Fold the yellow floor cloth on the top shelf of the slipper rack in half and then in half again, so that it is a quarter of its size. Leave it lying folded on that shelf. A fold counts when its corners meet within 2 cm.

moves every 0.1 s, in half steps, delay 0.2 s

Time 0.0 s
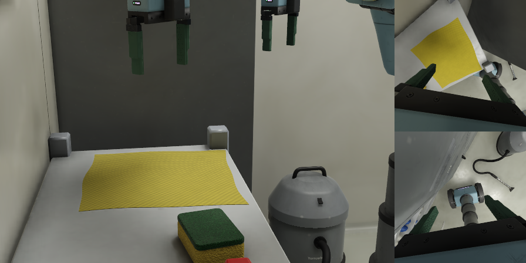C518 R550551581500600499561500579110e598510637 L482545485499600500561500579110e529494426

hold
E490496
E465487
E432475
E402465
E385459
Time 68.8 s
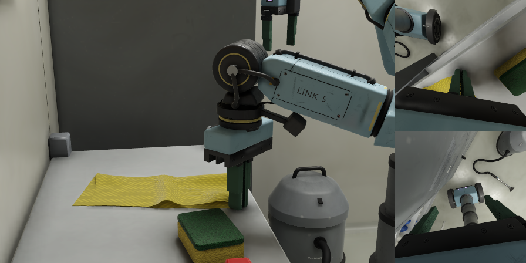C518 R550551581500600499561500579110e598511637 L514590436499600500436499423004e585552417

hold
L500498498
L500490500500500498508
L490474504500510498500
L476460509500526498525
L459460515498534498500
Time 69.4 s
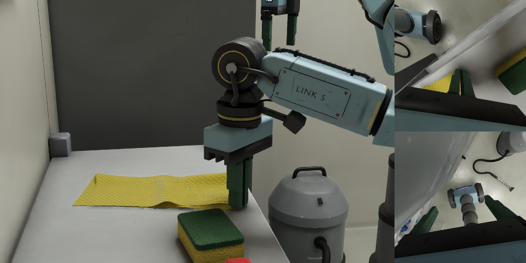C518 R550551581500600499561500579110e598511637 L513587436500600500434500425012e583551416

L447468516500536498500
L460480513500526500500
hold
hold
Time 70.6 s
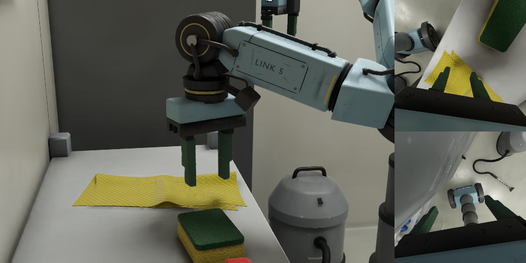C518 R550551581500600499561500579110e598511637 L501581438500600499409500458058e569543413

L482506493500534500500
L482506493500534500509
L482510493500534500500
L482512493500534502506
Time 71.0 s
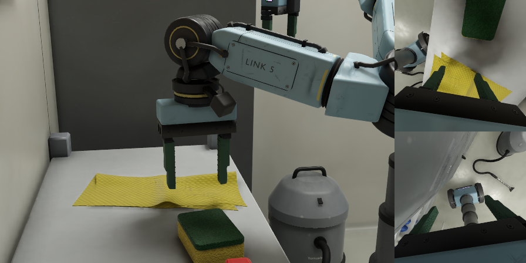C518 R550551581500600499561500579110e598510637 L497581437500600499402500480076e567541412

L484516493500532500500
L486520495500530500500
L488522496500524500500
L492522498500516502500
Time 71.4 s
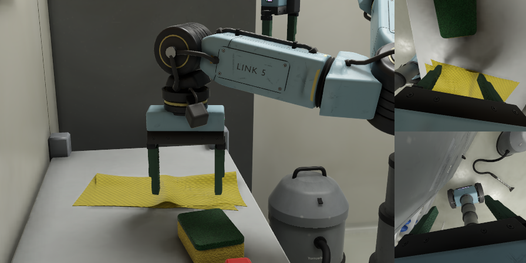C518 R550551581500600499561500579110e598510637 L493584435500600499400500506084e564539412

L496516500500510500500
L500506500500504500503
L500500500
hold
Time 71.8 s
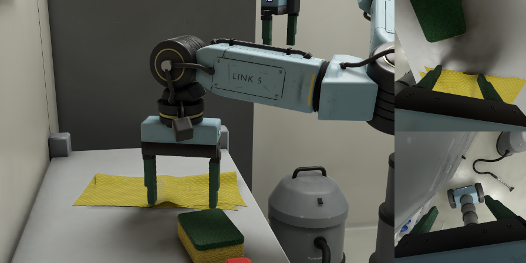C518 R550551581500600499561500579110e598510637 L492588435499600499402499517084e563539412

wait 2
L500502500
L500510502
L500516504
L500514504
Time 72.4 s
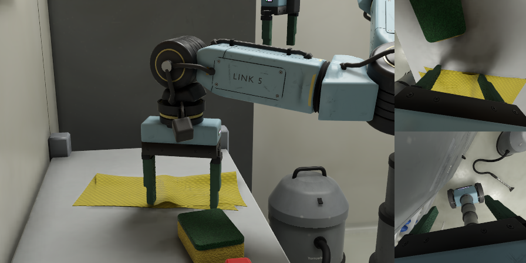C518 R550551581500600499561500579110e598510637 L492589435499600499401499517087e564539412

L502510502500500500497
hold
L502508500
hold
